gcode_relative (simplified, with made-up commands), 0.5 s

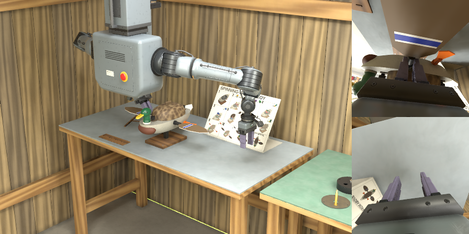R 397 -403 912, 0 0 -100, -100 1 0, 53. L 357 237 947, -1 -57 -82, 100 -1 0, 16. Base. Camera -1676 -1798 1941, 70 63 -34, 67 -75 -1

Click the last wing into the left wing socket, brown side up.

T2 G91 G1 X-0.6 Y-6.3 Z-0.4 A0.0 B0.0 C0.0 S0.0
